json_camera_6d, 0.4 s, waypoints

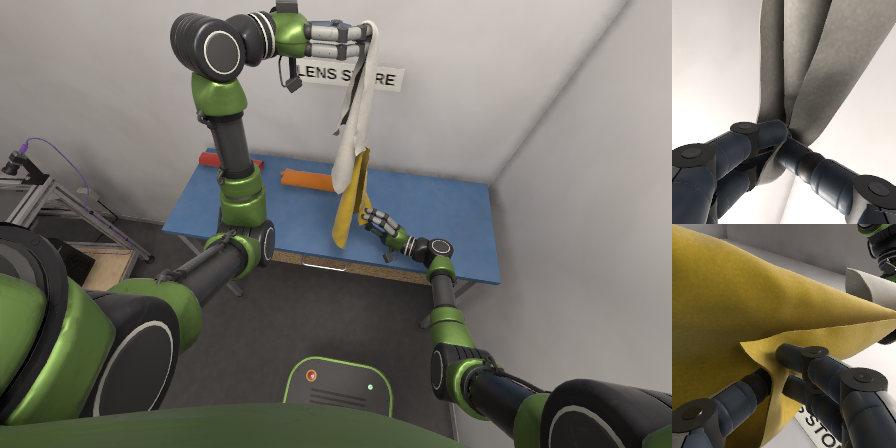R 89 -24 817, -76 -59 -28, 49 -23 -84, 0, tips 0 -6 146, 12 3 147, -12 3 147. L 42 -300 454, 99 -4 10, -10 -75 65, 0, tips 0 3 142, 12 -7 146, -12 -7 146. Base. Camera 1710, 0 -52 -86
{"right": {"position": [0.089, -0.024, 0.817], "rotation": [-0.426, 0.776, -0.466, 0.492, -0.234, -0.839], "gripper": 0.000, "thumb": [0.000, -0.006, 0.146], "index": [0.012, 0.003, 0.147], "middle": [-0.012, 0.003, 0.147]}, "left": {"position": [0.042, -0.300, 0.454], "rotation": [-0.052, 0.660, 0.749, -0.099, -0.750, 0.654], "gripper": 0.000, "thumb": [0.000, 0.003, 0.142], "index": [0.012, -0.007, 0.146], "middle": [-0.012, -0.007, 0.146]}, "base": [0.000, 0.000, 0.000]}

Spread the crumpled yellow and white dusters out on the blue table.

{"right": {"position": [0.095, -0.026, 0.821], "rotation": [-0.425, 0.774, -0.469, 0.495, -0.236, -0.837], "gripper": 0.001, "thumb": [0.000, 0.012, 0.136], "index": [0.012, -0.014, 0.139], "middle": [-0.012, -0.011, 0.140]}, "left": {"position": [0.050, -0.303, 0.458], "rotation": [-0.055, 0.662, 0.748, -0.099, -0.749, 0.655], "gripper": 0.000, "thumb": [0.000, -0.007, 0.137], "index": [0.012, 0.005, 0.140], "middle": [-0.012, 0.005, 0.140]}, "base": [0.000, -0.001, 0.000]}
